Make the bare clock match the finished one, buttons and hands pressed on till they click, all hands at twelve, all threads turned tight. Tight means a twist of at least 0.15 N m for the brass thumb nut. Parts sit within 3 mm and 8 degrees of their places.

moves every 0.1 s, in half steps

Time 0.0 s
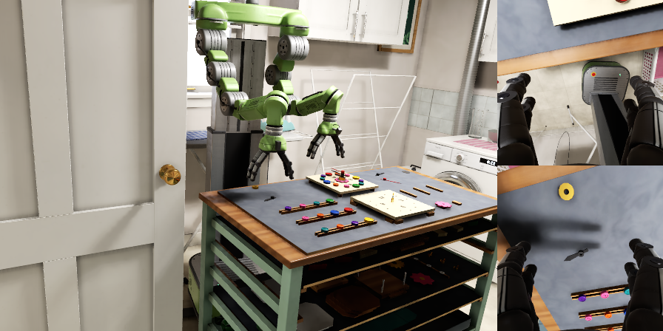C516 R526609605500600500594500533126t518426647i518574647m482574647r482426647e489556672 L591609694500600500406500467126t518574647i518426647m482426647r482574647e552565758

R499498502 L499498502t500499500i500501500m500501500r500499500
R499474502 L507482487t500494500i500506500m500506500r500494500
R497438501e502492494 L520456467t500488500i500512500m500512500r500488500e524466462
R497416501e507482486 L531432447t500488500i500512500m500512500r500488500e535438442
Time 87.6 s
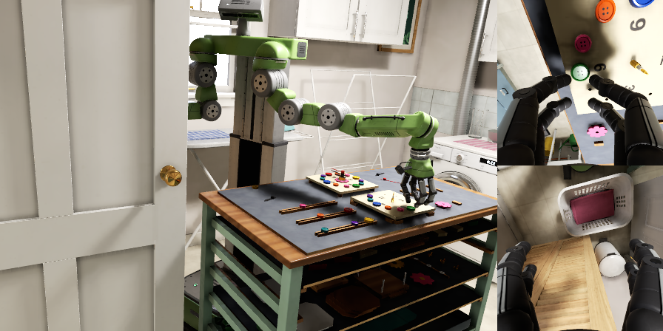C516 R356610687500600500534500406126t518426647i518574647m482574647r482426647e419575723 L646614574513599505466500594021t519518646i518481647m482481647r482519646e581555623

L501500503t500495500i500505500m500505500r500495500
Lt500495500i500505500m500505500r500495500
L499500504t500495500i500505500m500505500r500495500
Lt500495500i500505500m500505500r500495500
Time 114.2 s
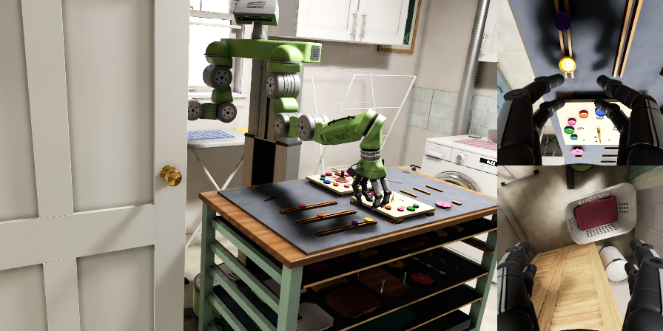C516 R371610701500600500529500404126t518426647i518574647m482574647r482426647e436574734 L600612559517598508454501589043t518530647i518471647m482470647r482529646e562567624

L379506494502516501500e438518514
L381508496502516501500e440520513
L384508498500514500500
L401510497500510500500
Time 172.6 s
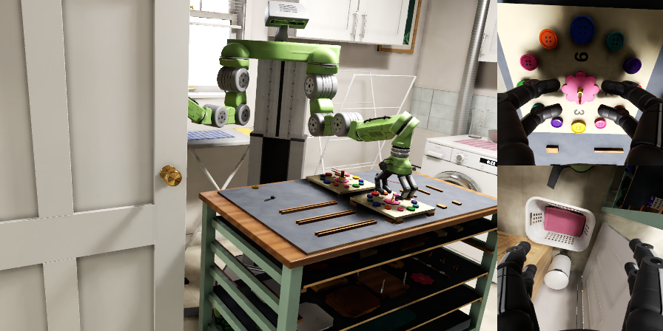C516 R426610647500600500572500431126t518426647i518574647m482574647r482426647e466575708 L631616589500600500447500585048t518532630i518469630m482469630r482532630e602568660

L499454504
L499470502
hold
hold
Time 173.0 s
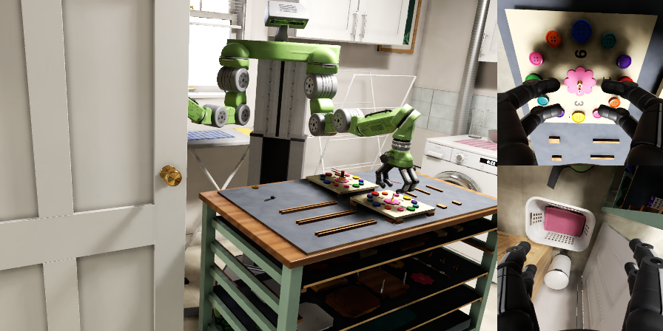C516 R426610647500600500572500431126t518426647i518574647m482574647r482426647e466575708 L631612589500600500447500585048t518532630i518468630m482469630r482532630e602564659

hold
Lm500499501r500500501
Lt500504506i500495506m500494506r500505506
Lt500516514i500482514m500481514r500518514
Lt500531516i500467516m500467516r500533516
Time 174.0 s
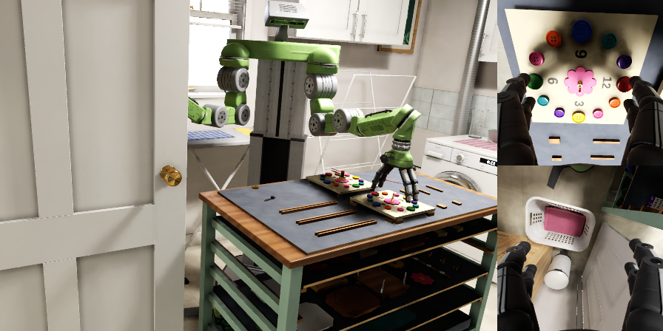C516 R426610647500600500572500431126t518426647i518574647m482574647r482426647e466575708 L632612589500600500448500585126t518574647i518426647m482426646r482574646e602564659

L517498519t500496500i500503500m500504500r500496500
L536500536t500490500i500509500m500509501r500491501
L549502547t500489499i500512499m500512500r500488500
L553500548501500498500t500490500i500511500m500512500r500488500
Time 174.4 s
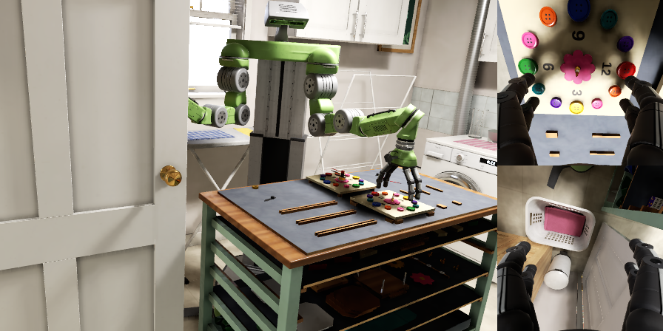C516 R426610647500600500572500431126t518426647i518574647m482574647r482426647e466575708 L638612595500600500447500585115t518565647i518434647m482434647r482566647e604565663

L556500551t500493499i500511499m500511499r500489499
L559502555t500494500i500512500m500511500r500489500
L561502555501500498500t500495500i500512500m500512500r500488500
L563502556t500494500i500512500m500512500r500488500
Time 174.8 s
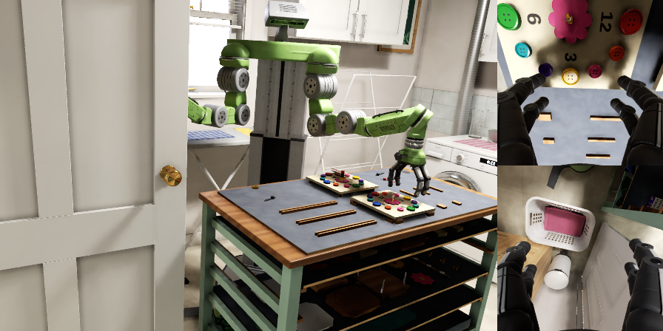C516 R426610647500600500572500431126t518426647i518574647m482574647r482426647e466575708 L650613605501600500447500585093t518557647i518448647m482448647r482552647e608567668

L563500556t500493500i500512500m500512500r500488500
L563500556503500497500t500492500i500512500m500512500r500488500
L561500555t500491500i500512500m500512500r500488500
L560502557t500491500i500512500m500512500r500488500
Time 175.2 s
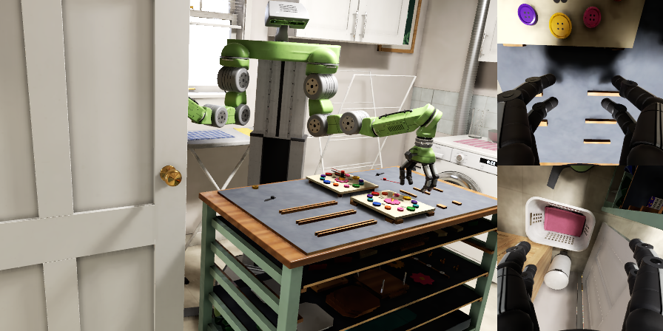C516 R426610647500600500572500431126t518426647i518574647m482574647r482426647e466575708 L664613617502600502448500585071t518548647i518461647m482462647r482538647e613568673

L558500558501500498500t500491500i500512500m500512500r500488500
L557502560501500496500t500491500i500512500m500512500r500488500
L554502563t500488500i500506500m500505500r500495500
L548502568501500496500t500488500i500505500m500505500r500495500
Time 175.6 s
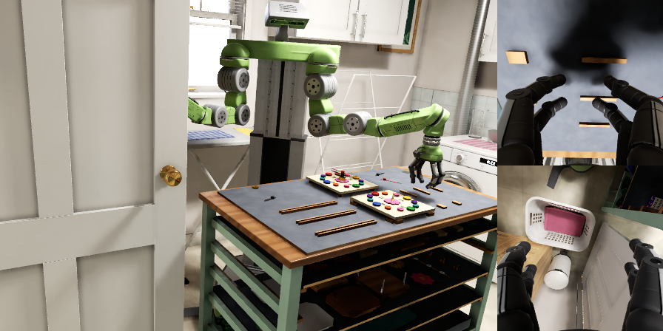C516 R426610647500600500572500431126t518426647i518574647m482574647r482426647e466575708 L676614629504600502448500585046t518536647i518474647m482475647r482525647e618569678

L543500570t500488500i500504500m500503500r500497500
L537500575501500496500t500498499i500504499m500504499r500496499
L528500578t500492498i500515496m500516496r500485496
L518500581503500497500t500496500i500501500m500501500r500499500
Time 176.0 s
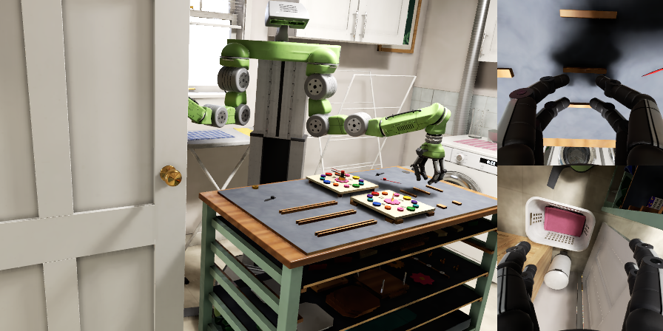C516 R426610647500600500572500431126t518426647i518574647m482574647r482426647e466575708 L684614644505600502448501585031t518527646i518480646m482480646r482520646e619571685

L513500583t500493499i500507498m500507498r500493498
L511500584t500486496i500515494m500515494r500485494
L511500584503500499500t500500501i500495501m500495501r500505501
L509502584
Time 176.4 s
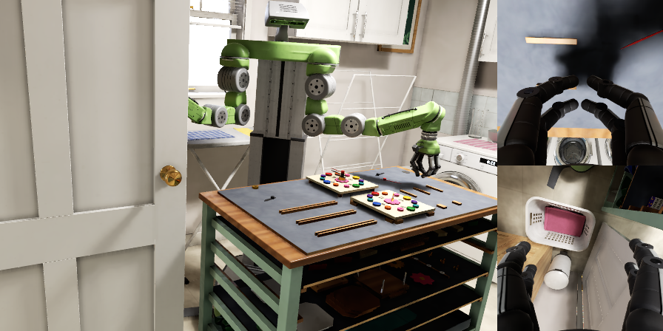C516 R426610647500600500572500431126t518426647i518574647m482574647r482426647e466575707 L687615661507600504448500585008t518515644i518491642m482491642r482509642e617574692

L509502584503500497500t500507503
L509500584i500494502
L509500584
L508502586501500498500
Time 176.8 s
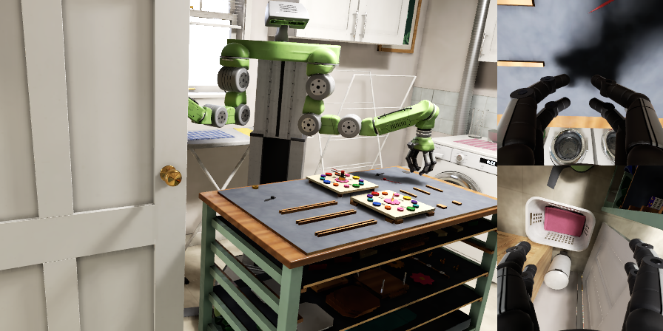C516 R426610647500600500572500431126t518426647i518574647m482574647r482426647e466575707 L689615678508600505448500585028t518522647i518478647m482478646r482522646e614576699

L508504586
L509502584503500499500
L509500584
L509502584503500499500
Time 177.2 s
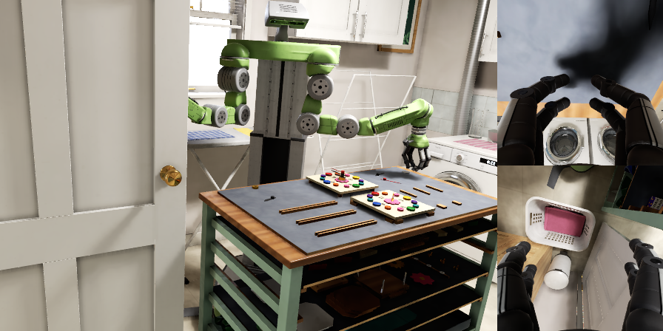C516 R426610647500600500572500431126t518426647i518574647m482574647r482426647e466575707 L691616695509599505448500585028t518522647i518478647m482478646r482522646e613578705

L509504577
L507506570501500498500
L505506559
L504506550
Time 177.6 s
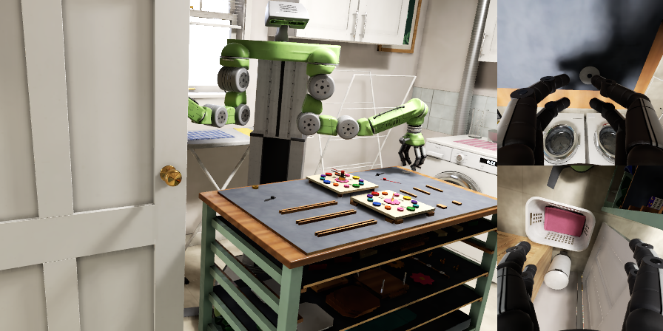C516 R426610648500600500572500431126t518426647i518574647m482574647r482426647e466575707 L692617710510599505448501586028t518522647i518478647m482478646r482522646e614580709

L503504529503500499500
L500502511
hold
hold
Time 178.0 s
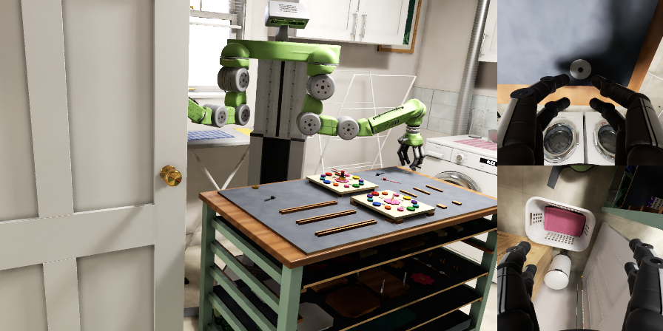C516 R426610648500600500572500431126t518426647i518574647m482574647r482426647e466575707 L693618713510599506448500586028t518522647i518478647m482478646r482522646e614581710

L499510502
L499520504
L499526504
L499524502
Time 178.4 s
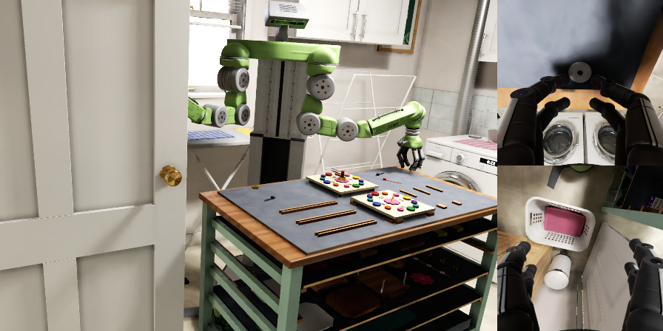C516 R426610648500600500572500431126t518426647i518574647m482574647r482426647e466575707 L693621713510599506448500586028t518522647i518478647m482478646r482522646e613583710

L499518502
L500512500
hold
L497502501
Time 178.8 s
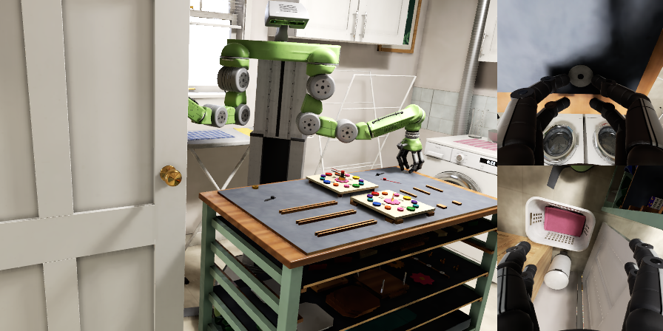C516 R426610648500600500572500431126t518426647i518574647m482574647r482426647e466575707 L693624713511599506448500586027t518522647i518478646m482478646r482522646e613584710

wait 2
L499504502t500497500i500502500m500502500r500498500
Lt500495500i500505500m500504500r500496500
hold
L499502502t500494500i500505500m500504500r500496500
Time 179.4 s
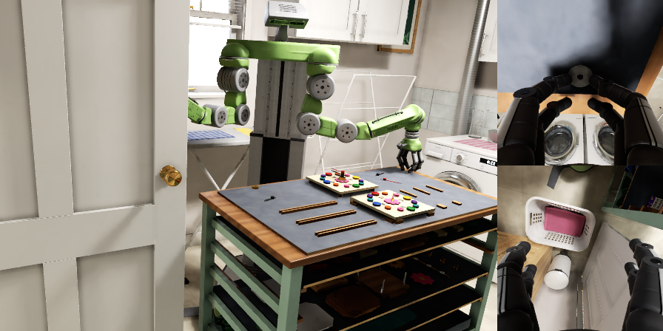C516 R426611648500600500572500431126t518426647i518574647m482574647r482426647e466575707 L693624713510599507448500586020t518518647i518482646m482481646r482519646e613584710

Lt500495500i500505500m500504500r500496500
Lm500504500r500496500
Lt500499500i500501500m500504500r500496500
Lt500494498i500507497m500506498r500495498
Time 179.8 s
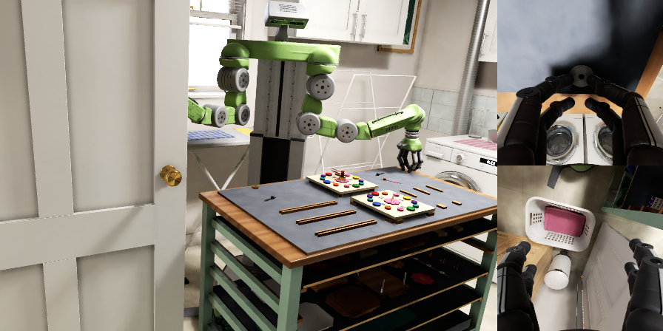C516 R426610648500600500572500431126t518426647i518574647m482574647r482426647e466575707 L693624713510599507448500586016t518516647i518484647m482486646r482514646e613584710

Lt500489495i500515494m500512495r500488495
Lt500485493i500520491m500516492r500484492
Lr500487494
L499500502m500508496
L499490502
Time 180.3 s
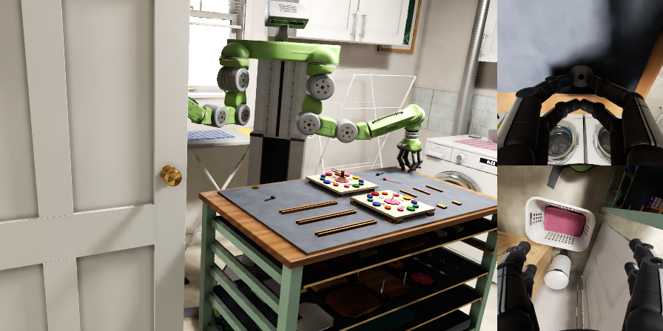C516 R426610648500600500572500431126t518426647i518574647m482574647r482426647e466575707 L693624714510599506448500586016t518515647i518484647m482494642r482506642e613584710

L498478495
L490470469
L481472438e490492480
L473478408e487500472
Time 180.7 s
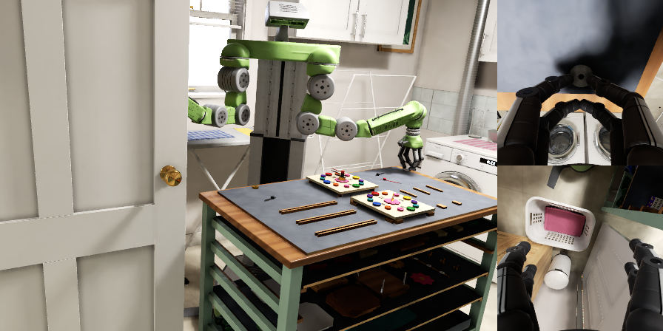C516 R426610648500600500572500431126t518426647i518574647m482574647r482426647e466575707 L691619707511599507448500585016t518515647i518484647m482494642r482506642e612582708

L468482387e487500466
L465486377e488496462
L465486375e494496462
L466484378e499490461
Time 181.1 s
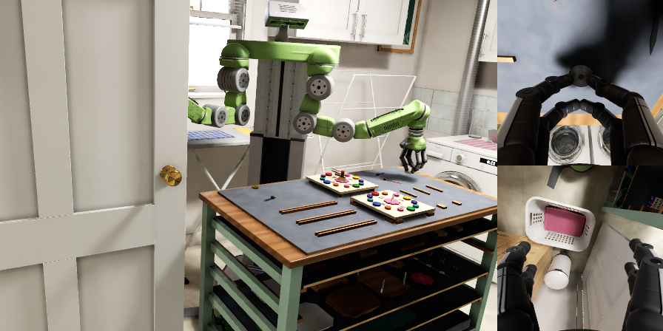C516 R426611647500600500572500431126t518426647i518574647m482574647r482426647e466575707 L684616682511599507448499585016t518515647i518484647m482494642r482506642e609581701

L466484378e500484458
L465484377
L460486378
L455486380
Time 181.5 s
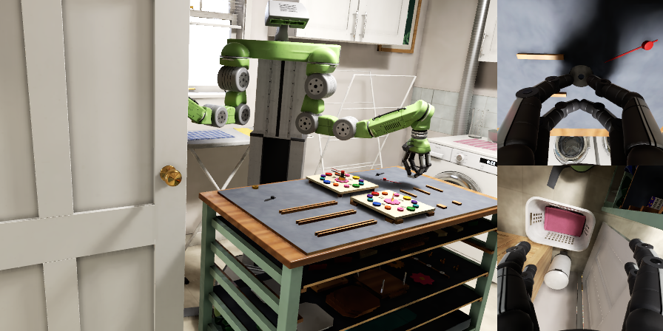C516 R426610647500600500572500431126t518426647i518574647m482574647r482426647e466575707 L677613656511599507448499585016t518515647i518484647m482494642r482506642e610577692

L449484385
L439484390
L431484393
L428484396e486482450
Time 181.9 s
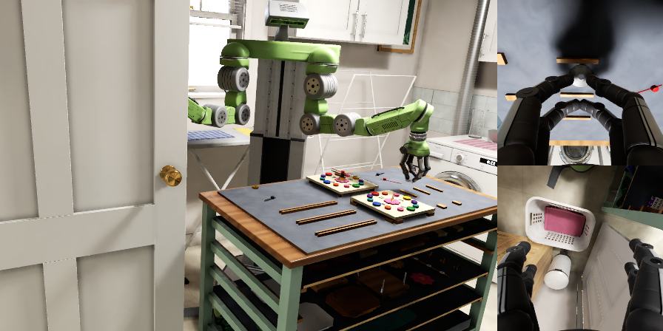C516 R426610647500600500572500431126t518426647i518574647m482574647r482426647e466575708 L665610632511599507448499585016t518515647i518484647m482494642r482506642e608571682

L426484398
L424484397
L423484399
L423484399
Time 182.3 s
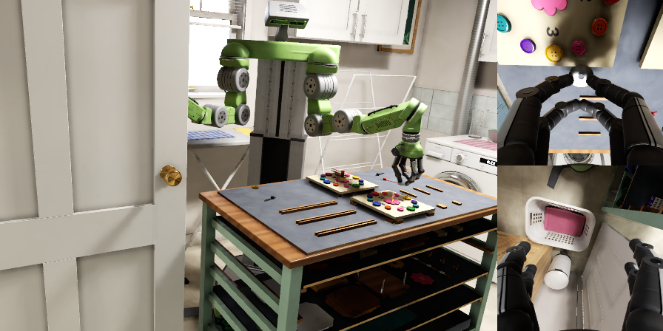C516 R426610647500600500572500431126t518426647i518574647m482574647r482426647e466575708 L649607610511599507448499585016t518515647i518484647m482494642r482506642e605566670

L426486402
L439494419e486484444
L455502442e489496458
L476504471
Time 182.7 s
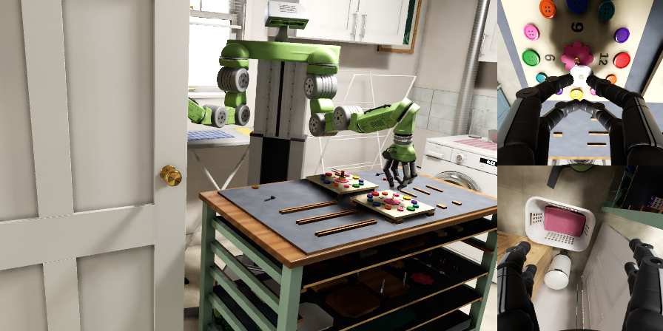C516 R426611647500600500572500431126t518426647i518574647m482574647r482426647e466576708 L636606593511599507448499585016t518515647i518484647m482494642r482506642e601562658

hold
hold
hold
hold
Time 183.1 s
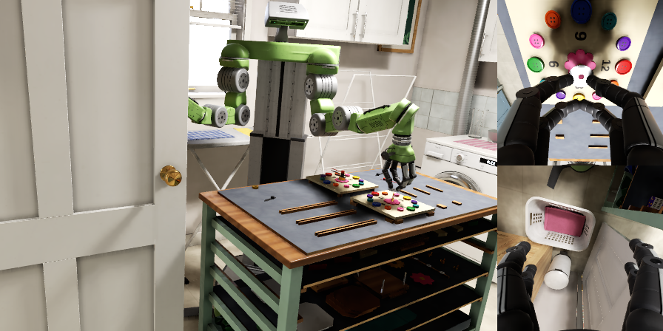C516 R426610648500600500572500431126t518426647i518574647m482574647r482426647e466575708 L635607592510599507448500586016t518515647i518484647m482494642r482506642e601562658

hold
hold
hold
L501498503
